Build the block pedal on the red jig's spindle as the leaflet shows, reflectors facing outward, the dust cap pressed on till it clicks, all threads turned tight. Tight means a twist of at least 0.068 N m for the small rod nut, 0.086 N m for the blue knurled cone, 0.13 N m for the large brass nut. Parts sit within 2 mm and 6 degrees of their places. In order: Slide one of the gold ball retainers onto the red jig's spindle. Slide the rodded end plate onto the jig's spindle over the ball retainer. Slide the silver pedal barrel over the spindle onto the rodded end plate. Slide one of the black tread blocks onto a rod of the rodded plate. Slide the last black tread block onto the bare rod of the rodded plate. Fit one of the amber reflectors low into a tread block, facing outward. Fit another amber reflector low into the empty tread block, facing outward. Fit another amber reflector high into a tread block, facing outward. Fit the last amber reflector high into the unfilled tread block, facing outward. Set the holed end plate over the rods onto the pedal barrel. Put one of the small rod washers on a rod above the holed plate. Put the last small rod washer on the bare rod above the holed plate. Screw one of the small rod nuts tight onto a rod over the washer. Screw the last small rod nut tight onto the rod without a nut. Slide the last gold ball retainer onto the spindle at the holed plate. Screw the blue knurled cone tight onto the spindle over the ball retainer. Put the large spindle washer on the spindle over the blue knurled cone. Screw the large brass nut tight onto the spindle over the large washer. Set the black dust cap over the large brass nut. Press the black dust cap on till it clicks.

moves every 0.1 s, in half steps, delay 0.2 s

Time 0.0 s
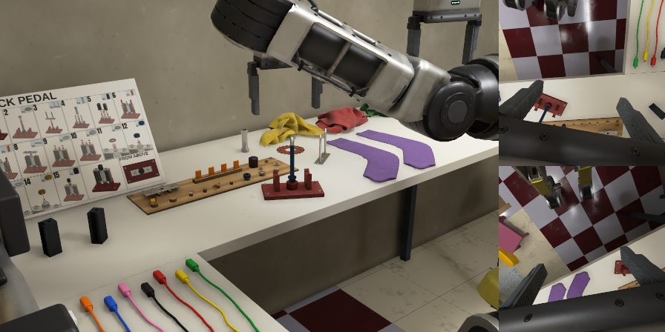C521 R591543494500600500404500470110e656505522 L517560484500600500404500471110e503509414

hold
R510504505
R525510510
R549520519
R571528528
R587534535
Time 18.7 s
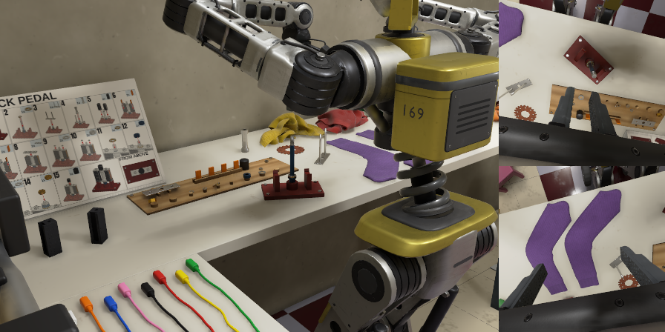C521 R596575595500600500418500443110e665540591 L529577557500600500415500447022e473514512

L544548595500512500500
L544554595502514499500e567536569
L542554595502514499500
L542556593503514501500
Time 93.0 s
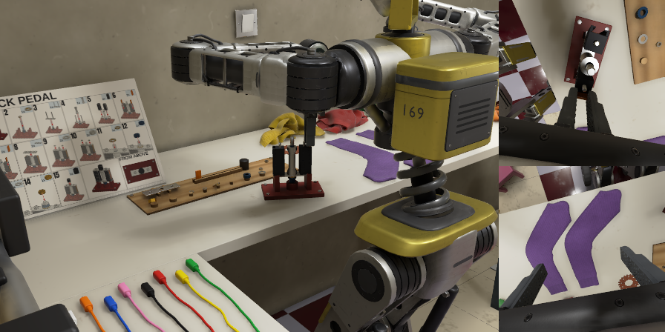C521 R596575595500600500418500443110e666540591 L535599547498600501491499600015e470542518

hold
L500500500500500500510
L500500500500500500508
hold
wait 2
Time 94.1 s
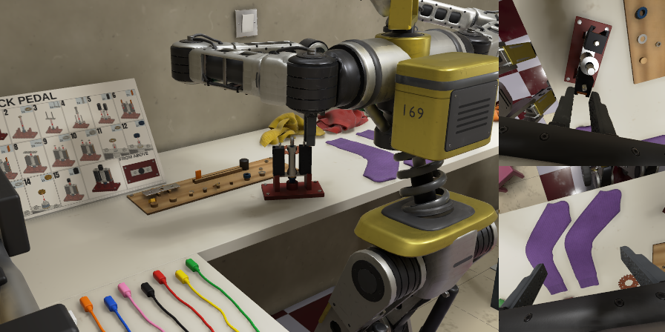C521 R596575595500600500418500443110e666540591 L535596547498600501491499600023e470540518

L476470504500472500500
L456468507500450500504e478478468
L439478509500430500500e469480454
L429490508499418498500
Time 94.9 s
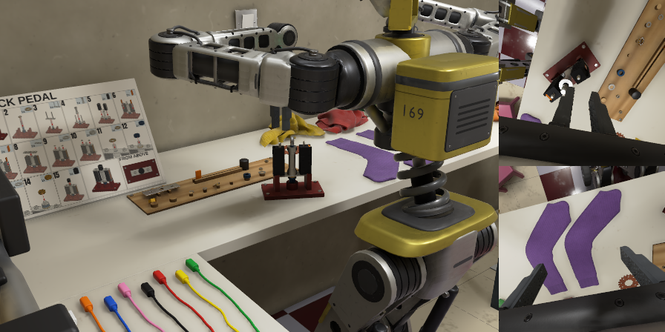C521 R596575595500600500418500443110e665540591 L513589550499600499418500558027e460536502

L422514513500414500500e483502457
L418520514501414502500e487502464
L413526518501420502500e489510470
L414532522500428500500e492514477
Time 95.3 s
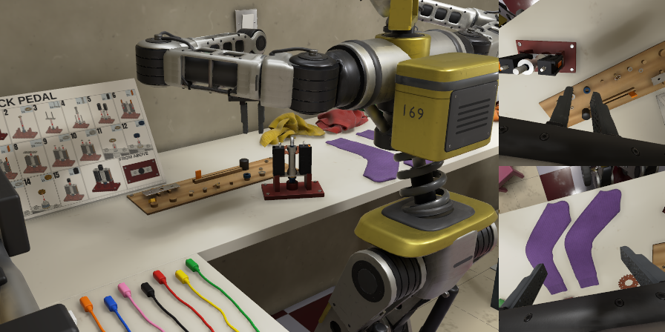C521 R596575595500600500418500443110e665540591 L496593553500600499400500494027e456538493

L419536523502442499500
L425540522501456502500
L430544525501470502500
L435548527501482502500
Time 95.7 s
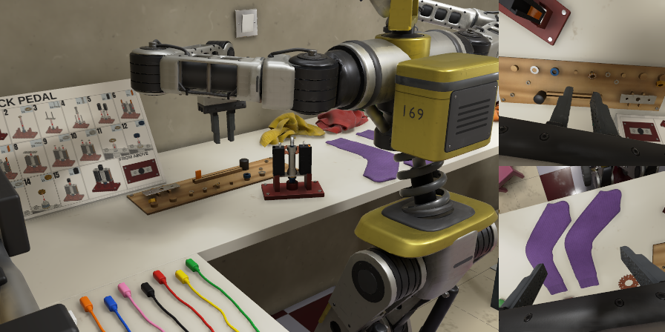C521 R596575595500600500418500443110e665540591 L478600558500600500413500450027e455542490

L442548527501492502500
L451546524
L469538515
L487528507
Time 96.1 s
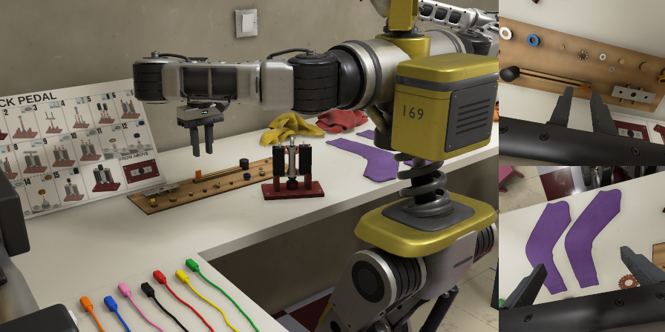C521 R596575595500600500418500443110e665540591 L465611563500600499418500443027e456547493

L496514501
hold
hold
hold
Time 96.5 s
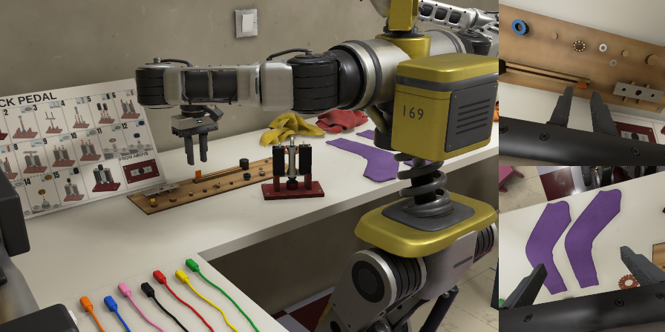C521 R596575595500600500418500443110e665540591 L463615564500600500418500443027e456549494

hold
L500518500
L501534497
L501536497
L500528500
L500516500
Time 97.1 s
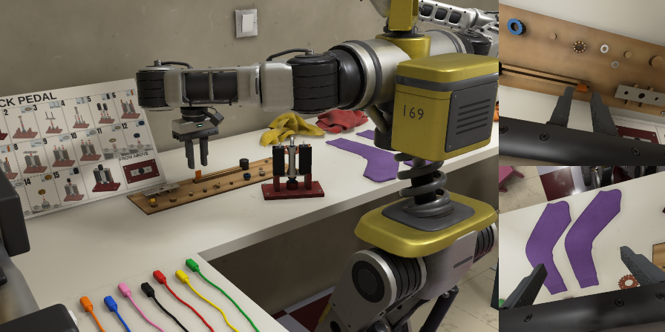C521 R596575595500600500418500443110e665540591 L463619564500600500418500443027e457551494

hold
L500500500
L500500500500500500484
hold
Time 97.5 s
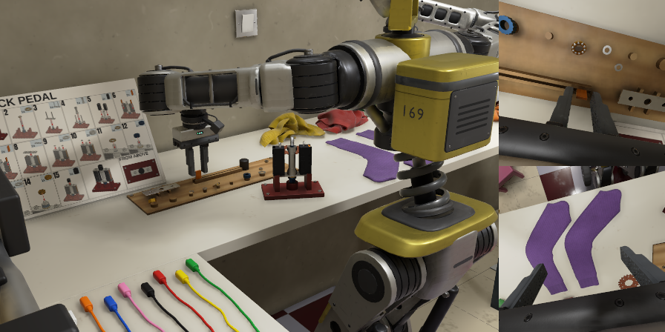C521 R596575595500600500418500443110e665540591 L463622564500600500418500443027e457552494

hold
hold
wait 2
L500484500e499486496
L500468500e497476499
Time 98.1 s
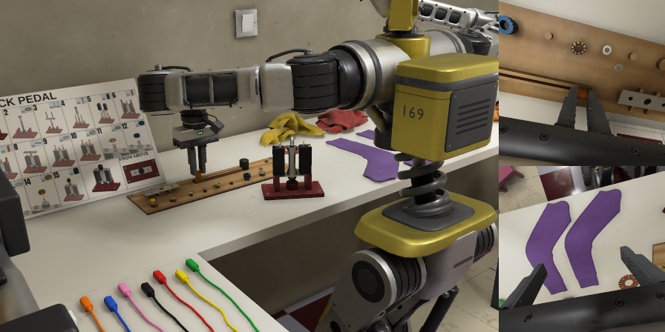C521 R596575595500600500418500443110e665540591 L463622564500600500418500443015e457552494

L500470500500498500500e497482499
L504478499499496498500
L519470493499490498500
L536460487500480500500
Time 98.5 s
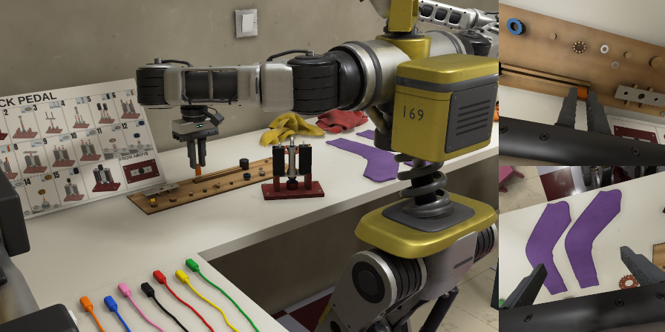C521 R596575595500600500418500443110e665541591 L464617564500600500419500442015e456549493

L560450479500466500500
L579442472500454500500
L589438468500448500500
L592440467499446498500
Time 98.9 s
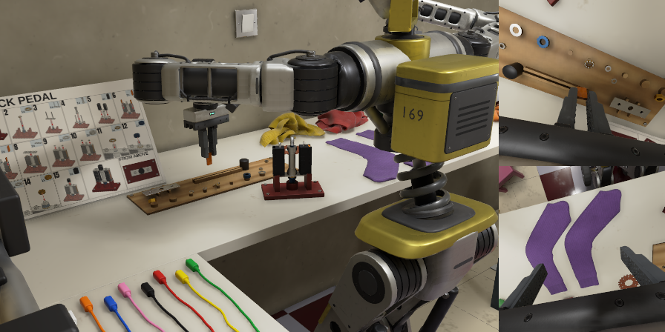C521 R596575595500600500418500443110e665541591 L476606560500600500435500424015e455544491

L594442466497446499500
L594442466497446499500e509462520
L592444465499446498500
L588450467500448500500
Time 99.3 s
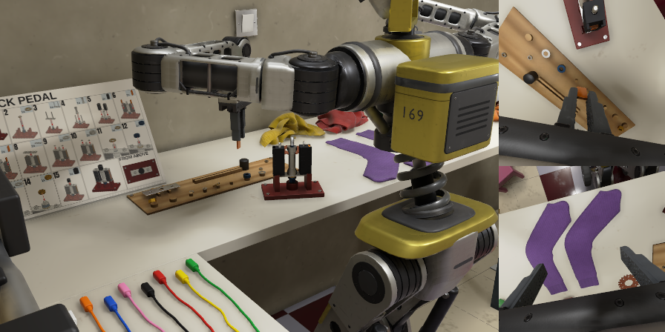C521 R596575595500600500418500443110e665540591 L496592552500600500471500404015e456537492

L572466475500458500500
L553484481499470498500
L528506490499482498500
L510520499
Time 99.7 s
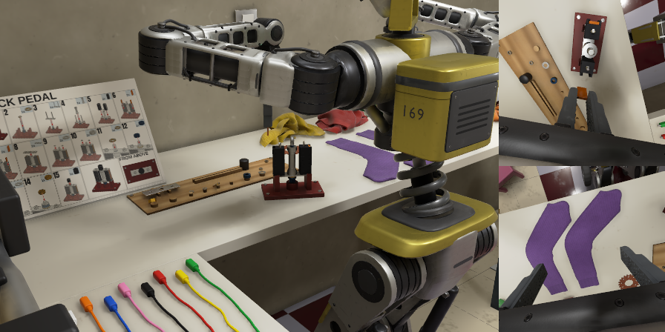C521 R596575595500600500418500443110e665540591 L512585546500600500502500400015e459532497

L503518501
hold
hold
hold
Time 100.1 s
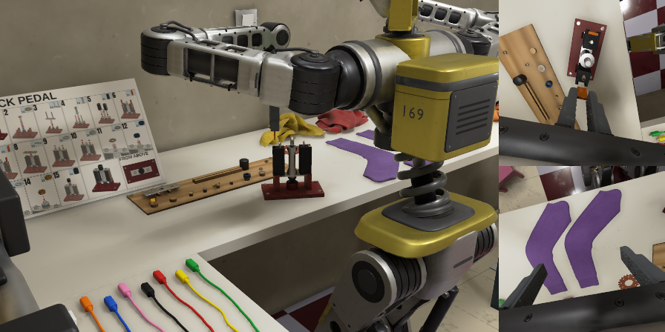C521 R596575595500600500418500443110e665540591 L514588546500600500505500400015e459533499

L498514501499502498500
L498526501499502496500
L500526500499502496500
L500522500
L500512500
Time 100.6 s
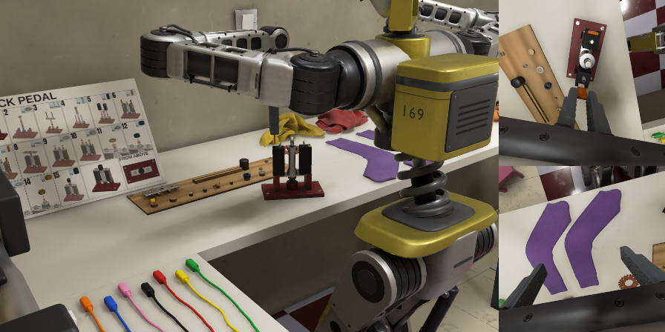C521 R596575595500600500418500443110e665540591 L513591546502600499504499400015e459536498

hold
hold
hold
L500512500
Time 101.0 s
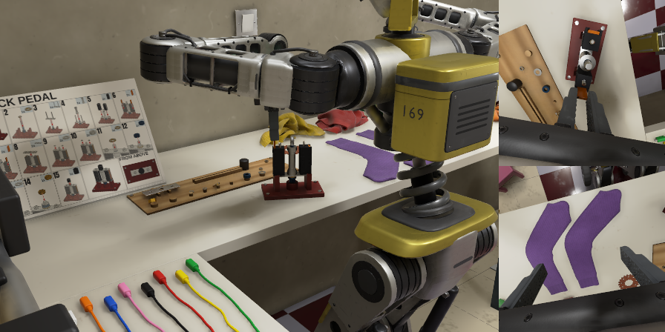C521 R596575595500600500418500443110e665540591 L513594546502600499503499400015e458537498

L500522500
L500524500
L500520500
hold
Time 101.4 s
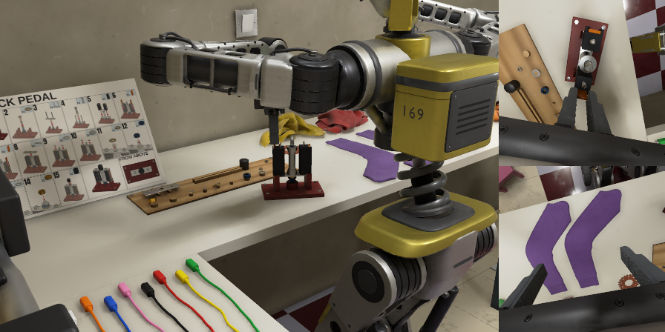C521 R596575595500600500418500443110e665540591 L513597546502600499503499400015e458539498

hold
L500500500
hold
L500500500500500500510
L500500500500500500508
